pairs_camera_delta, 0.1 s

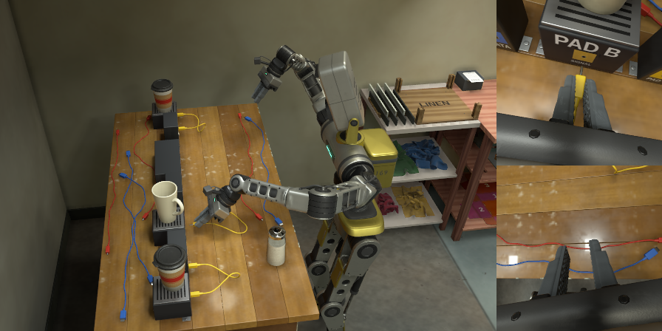R 31 -271 2155, -55 75 36, -31 -58 75, 25. L -168 191 1817, -70 63 35, -15 -60 78, 11. Base. Camera 2411, 0 -79 -61

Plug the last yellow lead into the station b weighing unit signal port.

L: position x=+0 y=+0 z=+0 rotation rx=+0.3 ry=+0.2 rz=+0.4 grip=-11 | base forward=+0 left=+0 turn_left=+0.0
